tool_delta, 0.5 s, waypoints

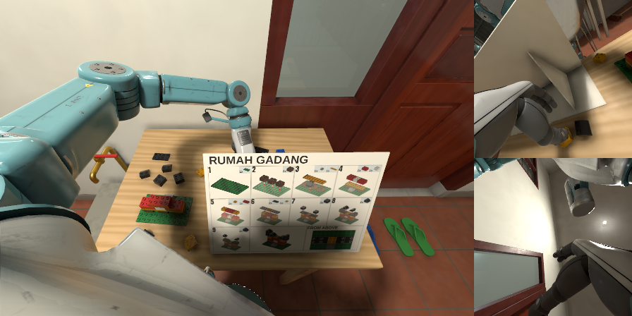R 355 156 70, 24 -38 89, -68 -72 -12, 96, tips 15 -12 123, 21 106 124, 4 106 125. L 16 486 346, -1 100 -1, -37 1 93, 46, tips 15 -17 124, 21 -77 125, 5 -77 125. Base. Head 29 52. Camera 586, 0 78 62, 100 0 0

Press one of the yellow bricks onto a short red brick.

R500500500i500500500m500500500 L463499510499499500501t500500500i500500500m500499500
